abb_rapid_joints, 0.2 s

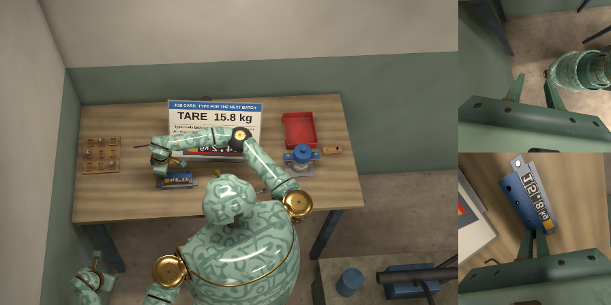R joints 112 -4 -96 69 -113 105 167, 534 71 53, 0 0 -100, -79 62 0, 9. L joints 119 134 -97 139 -106 100 -74, 258 419 45, 26 -34 -90, -75 -66 3, 41. Torso joints 209. Base. Camera -379 330 1841, 42 -26 -87, -48 -88 2
T_ROB_R: MoveAbsJ [112.0,-3.6,-96.4,68.6,-112.9,104.5,166.6], vmax, fine, tool0;
T_ROB_R: g_MoveTo 8.7;
T_ROB_L: MoveAbsJ [119.5,134.4,-96.8,138.9,-105.8,100.2,-73.7], vmax, fine, tool0;
T_ROB_L: g_MoveTo 40.6;
Set_torso [208.9];
Set_base [0.0,0.0,0.0];

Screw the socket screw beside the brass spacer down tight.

T_ROB_R: MoveAbsJ [111.9,-3.6,-96.4,68.7,-113.0,104.6,167.3], vmax, fine, tool0;
T_ROB_R: g_MoveTo 0.0;
